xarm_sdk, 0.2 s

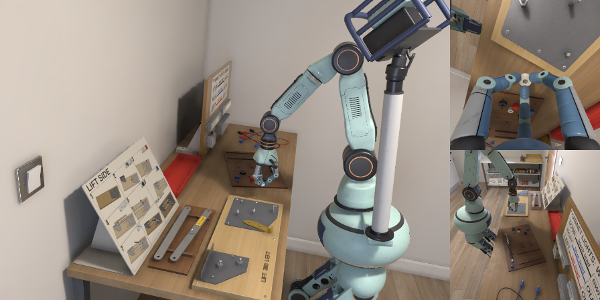R 313 -17 94, 0 -1 -100, 100 -1 0, 16, tips 0 -16 145, 14 8 145, -13 7 145. Base. Camera 247 1396 784, 15 -91 -38, -98 -20 9
arm.set_servo_cartesian([313.0, -17.3, 93.6, -179.8, 0.9, 89.5])
arm.set_gripper_position(95)
arm.move_thumb(0.0, -16.0, 145.2)
arm.move_index(14.4, 8.3, 144.9)
arm.move_middle(-13.4, 7.0, 144.6)
base.move(0.0, 0.0, 0.0)

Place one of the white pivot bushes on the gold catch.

arm.set_servo_cartesian([333.2, 35.8, 92.6, -180.0, 0.1, 89.6])
arm.set_gripper_position(8)
arm.move_thumb(0.0, -8.6, 141.9)
arm.move_index(3.3, 1.8, 139.1)
arm.move_middle(-3.0, 1.4, 139.3)
base.move(-0.1, 0.0, 0.0)
